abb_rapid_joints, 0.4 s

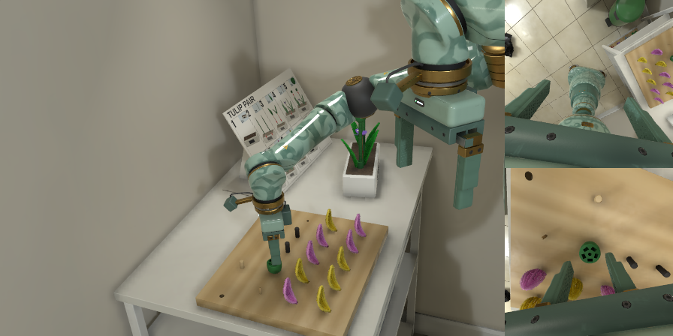R joints 68 44 -82 64 -128 89 10, 527 -365 85, -2 0 -100, -26 -97 0, 48. L joints 131 17 -107 83 162 -110 97, 446 64 471, 0 0 -100, 0 -100 0, 110. Torso joints 447. Base. Camera 826 552 817, -25 -85 -47, -94 33 -10
T_ROB_R: MoveAbsJ [68.1,43.8,-82.1,64.4,-127.9,88.9,9.7], vmax, fine, tool0;
T_ROB_R: g_MoveTo 48.4;
T_ROB_L: MoveAbsJ [130.7,16.8,-106.9,83.2,161.8,-110.3,96.9], vmax, fine, tool0;
T_ROB_L: g_MoveTo 110.0;
Set_torso [447.5];
Set_base [0.0,0.0,0.0];

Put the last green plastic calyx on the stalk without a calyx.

T_ROB_R: MoveAbsJ [67.3,43.2,-81.9,63.0,-127.8,87.6,9.5], vmax, fine, tool0;
T_ROB_L: MoveAbsJ [130.6,16.7,-106.9,83.2,161.8,-110.3,96.9], vmax, fine, tool0;
